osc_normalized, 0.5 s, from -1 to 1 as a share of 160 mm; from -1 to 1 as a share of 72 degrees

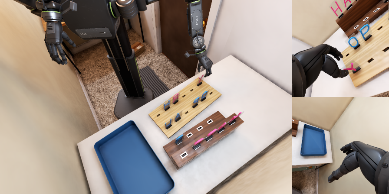R 385 23 516, 0 0 -100, 100 0 0, 81, tips 13 -10 103, 18 89 104, 3 90 105, -11 90 102, -24 88 86. L 158 624 139, 0 0 -100, -73 -68 0, 40, tips 13 -13 104, 19 -66 106, 5 -66 105, -9 -34 55, -18 -33 50. Base. Camera 796 439 865, -51 -18 -84, -12 98 -14

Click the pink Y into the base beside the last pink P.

[-0.002, 0.000, 0.001, 0.000, 0.000, 0.000, -1.00, 0.000, 0.000, 0.000, 0.000, 0.000, 0.000, 0.000, 0.000, 0.000, 0.000, 0.000, 0.000, 0.000, 0.000, 0.000, 0.002, -0.001, -0.229, 0.000, 0.000, 0.000, 0.36, 0.001, -0.042, 0.000, 0.000, 0.063, 0.000, 0.000, 0.053, 0.000, 0.000, 0.000, 0.000, 0.000, 0.000, 0.000, 0.000, 0.000, 0.000]
